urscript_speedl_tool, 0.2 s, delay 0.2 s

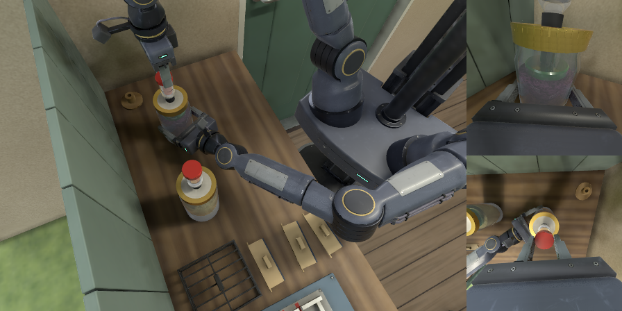R -155 507 456, -1 100 0, -47 0 88, 39. L -160 694 459, -74 19 64, 65 0 76, 91. Base. Camera 764, 1 90 44, 100 -1 0

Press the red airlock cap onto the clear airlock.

speedl(in_tool([0.001, 0.002, -0.027, 0.00, 0.02, 0.00]), a=5) # right
rq_move(254) # right
speedl(in_tool([-0.001, -0.002, 0.002, 0.00, 0.00, 0.00]), a=5) # left
rq_move(67) # left
set_base([0.000, 0.000, 0.00])
